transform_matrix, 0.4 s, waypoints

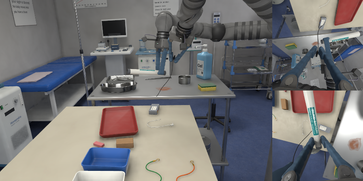R 593 120 230, 3 19 -98, 77 -63 -10, 24. L 509 129 302, 44 -38 -81, 88 39 29, 6. Camera 76 1056 492, 55 -77 -32, -82 -57 -5
right matrix: 0.640 0.768 0.027 0.593 0.752 -0.632 0.187 0.120 0.161 -0.099 -0.982 0.230; gripper: 0.024
left matrix: -0.207 0.875 0.437 0.509 0.838 0.389 -0.383 0.129 -0.505 0.287 -0.814 0.302; gripper: 0.006

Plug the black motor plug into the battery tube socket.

right matrix: 0.626 0.771 -0.116 0.566 0.746 -0.548 0.378 0.107 0.228 -0.323 -0.918 0.238; gripper: 0.000
left matrix: 0.099 0.804 0.587 0.539 0.958 0.082 -0.274 0.183 -0.269 0.589 -0.762 0.337; gripper: 0.000
